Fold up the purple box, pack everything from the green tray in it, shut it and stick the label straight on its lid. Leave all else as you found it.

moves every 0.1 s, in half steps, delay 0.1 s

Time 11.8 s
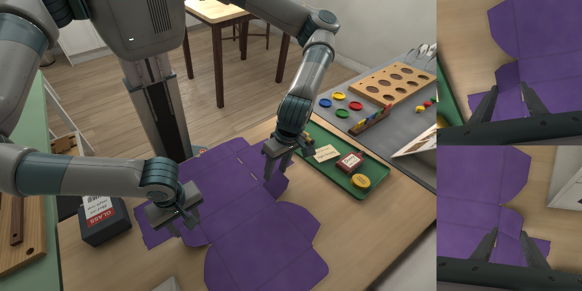C548 R470657309505600503415506447055e384569314 L542657354495600497415494448056e576571433

R482558491 L515558514
R502534504 L496534500
R515514514 L484514492
R516490512 L482490491
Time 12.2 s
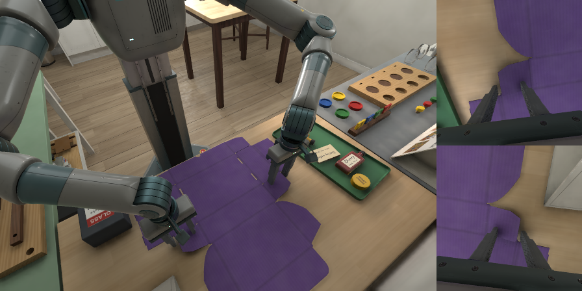C548 R466667307506600503415507447055e381574315 L546667356494600497415493448056e576576436

R513472510 L485472493
R514452511 L485452491
R521440515e516470489 L477440488
R532434524 L466434479
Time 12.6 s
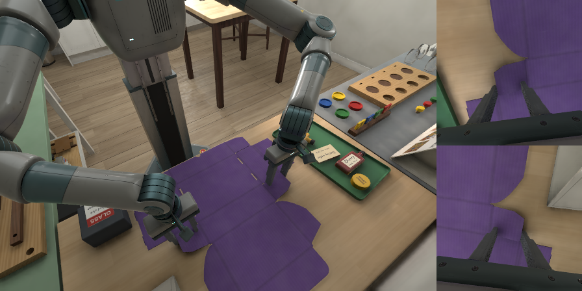C548 R468665308506600503415506447056e383573315 L544665355495600497415494448057e576575435

R542434530502500497500 L455434473
R554440537504500493500 L443438466496500507500
R565448544507500488500 L435448461493500512500
R570462547511500481500 L428460457488500521500
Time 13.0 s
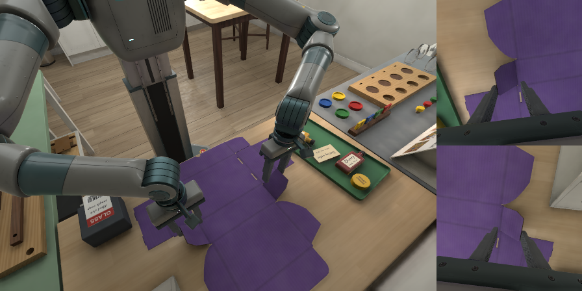C548 R473655311506600503415507448055e386568313 L539655352494600497415493448056e575571431

R572476548515500474500 L425476457485500526500
R572496548519500469500 L425494457480500530500
R568512546521500468500 L429512459479500532500
R562530540522500467500 L434530463478500533500
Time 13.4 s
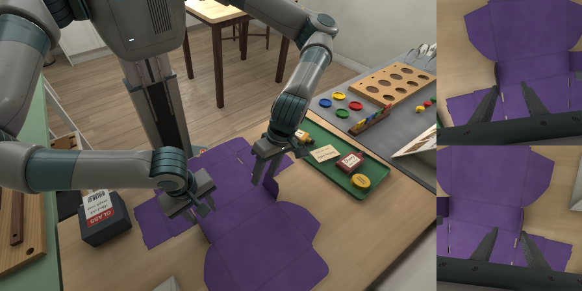C548 R484651318517598510417520449055e389570314 L528651345483598490416480449056e574572429

R554546535521500466500 L444548469480500533500
R540562526515500474500 L459562475485500526500
R526568518 L473568483
R514554511 L483554490493500508500
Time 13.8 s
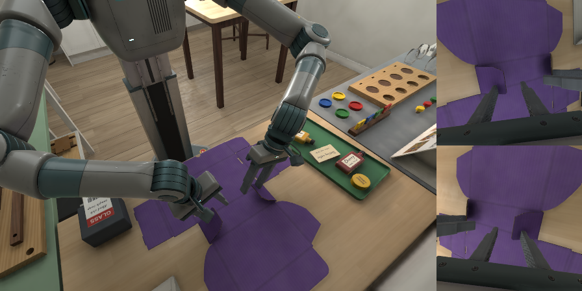C548 R493657324533592520422539452055e387578317 L519657340467592480421462452056e571581431

R506532506500500496500
hold
hold
hold
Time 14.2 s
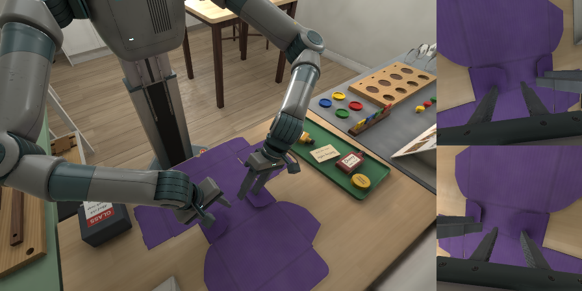C548 R495663325536591521423542452055e388582319 L517663338464591478422458453056e569585432

hold
R495466501497500505500 L504466505503500495500
R484426500493500512500 L509426512507500488500
R462396505489500519500 L513396536511500481500
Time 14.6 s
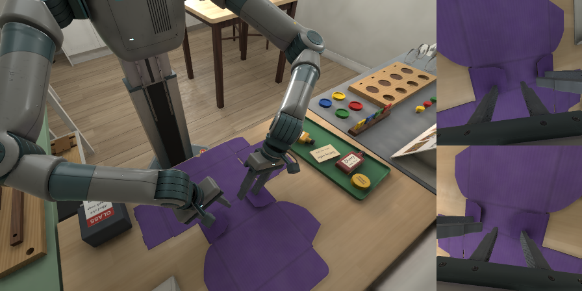C548 R495662325535591521422541452055e388582319 L517662338465591479422460452056e569584431

R436390517487500522500 L513390564513500478500
R408420536487500522500 L507420600513500478500
R389454552487500522500 L503454623515500479500
R377482561489500519500 L501484638514500480500
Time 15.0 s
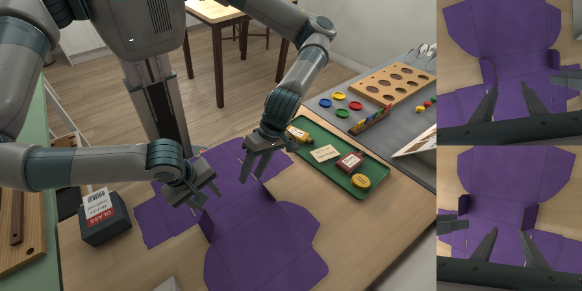C548 R486647327525596514419529450055e385572314 L519647347476596484418471450056e575574432

R372500565490500520500 L499498642513500482500
R371510567492500516500 L498510646511500486500
R369518566492500516500 L498516646510502487500
R369522566493500515500e428500511 L500522647510502487500e524500573
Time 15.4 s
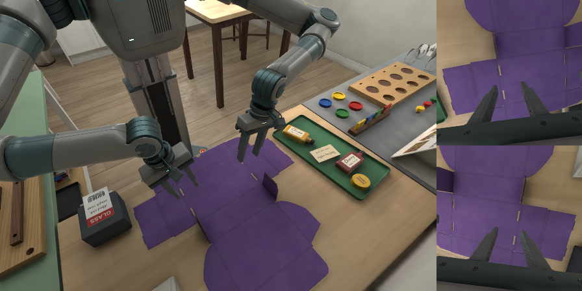C548 R467647337516598509416518449055e375569314 L519647369485598490416482449056e580572441

R371528563492500514500 L499528644510500487500e520502571
R375540560494500513500 L501540638509500489500
R387556556496500511500 L501556627509500489500
R417584541497500510500 L500584593
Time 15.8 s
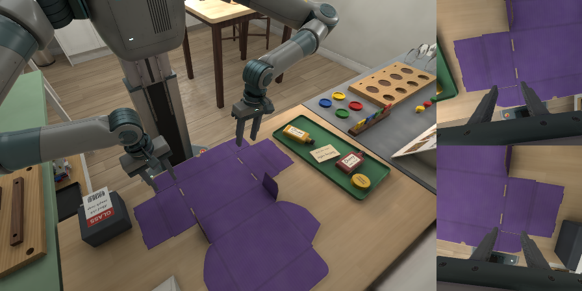C548 R448652346510599505415511448055e363570316 L519652390491599494415490448056e584572453

R449604527 L498604557
R477594514 L498594527
R493566508 L497568510
R503534507 L493534500
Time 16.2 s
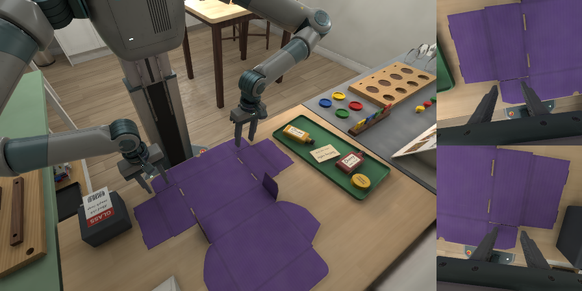C548 R439666350506600504415507448055e358577320 L520666399494600497415493448056e583579460

R509514508 L489514496
R513504510 L485504493
R516502512 L482502491
R514500511 L484500492
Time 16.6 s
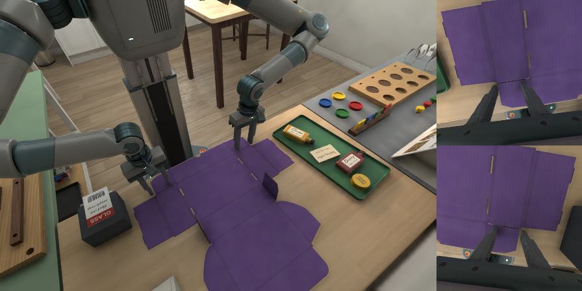C548 R440668351505600503415506448056e359579321 L519668399495600497415494448057e581581459

R511496509 L487494494
R509484508 L490484497
R511470509 L489470496
R514452511 L485452493
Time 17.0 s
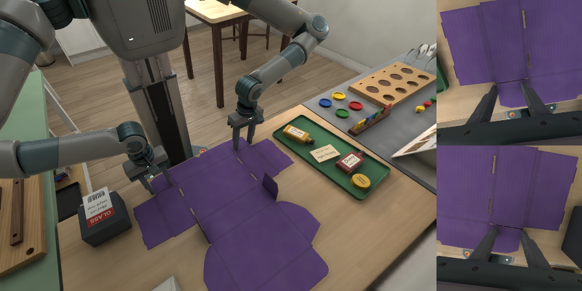C548 R441668351504600503415505448057e361580320 L518668398496600498415495448058e581582457

R520442514 L478442489
R526438518 L472438485
R533440522 L466440479
R538446525 L461446476
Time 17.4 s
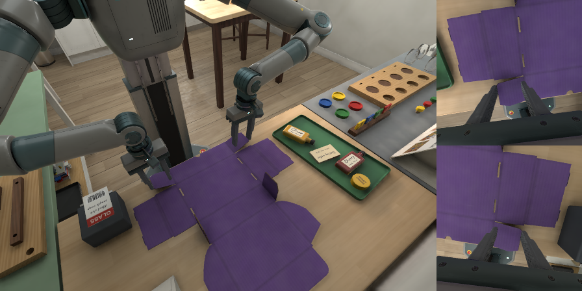C548 R442660352504600502415505448057e362577319 L516660397496600498415495448058e581579455

R535458523 L464458478
R509490508 L489490496
R478524489 L521524515
R455558473e435506515 L542558527
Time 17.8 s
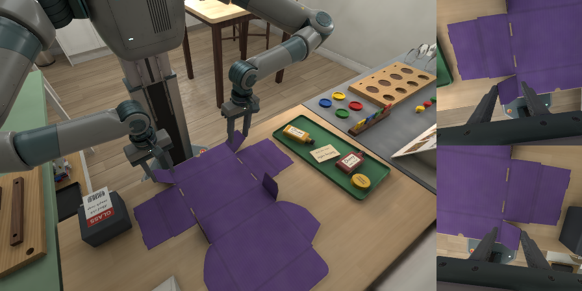C548 R446654354504600503415505448056e367575317 L513654395496600498415495448057e581577450

R452576471e435512519 L547576531
R465572481e457516516 L533572522
R483558494 L514558511
R504536505 L496536500
